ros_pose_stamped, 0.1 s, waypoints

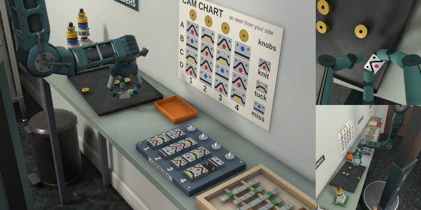R 248 286 50, -8 25 -97, 28 -92 -26, 32, tips 0 -18 148, 23 14 151, -24 14 152. Base. Camera 462 -976 729, -7 86 -50, 100 7 -1
pose: {position: {x: 0.2482, y: 0.2861, z: 0.0503}, orientation: {x: -0.981, y: -0.147, z: 0.020, w: 0.129}}
gripper: {position: 0.0316}
thumb: {thumb_x: 0.0000, thumb_y: -0.0177, thumb_z: 0.1480}
index: {index_x: 0.0234, index_y: 0.0135, index_z: 0.1513}
middle: {middle_x: -0.0238, middle_y: 0.0138, middle_z: 0.1516}
base: {forward: 0.0000, left: 0.0000, turn_left: 0.000}

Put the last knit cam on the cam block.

pose: {position: {x: 0.2760, y: 0.2620, z: 0.0731}, orientation: {x: -0.985, y: -0.100, z: 0.028, w: 0.139}}
gripper: {position: 0.0170}
thumb: {thumb_x: 0.0000, thumb_y: -0.0168, thumb_z: 0.1479}
index: {index_x: 0.0109, index_y: 0.0064, index_z: 0.1453}
middle: {middle_x: -0.0103, middle_y: 0.0056, middle_z: 0.1453}
base: {forward: -0.0003, left: 0.0000, turn_left: 0.000}
